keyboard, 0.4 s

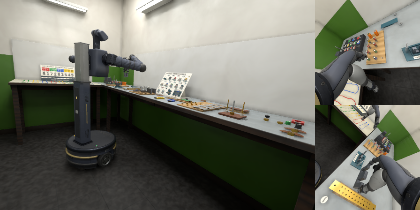R -420 -17 1965, -1 100 2, -69 -2 72, 56, tips 16 -3 125, 16 91 126, 7 45 63, -10 42 56, -22 42 51. L -781 -2 2172, 0 100 0, -42 0 -91, 96, tips 15 12 123, 21 -106 124, 4 -106 125, -13 -107 122, -28 -104 102. Base. Camera 1025, 2 19 98, 100 -8 0

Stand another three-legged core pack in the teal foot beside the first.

R> a73 f4 w88 q1 x16
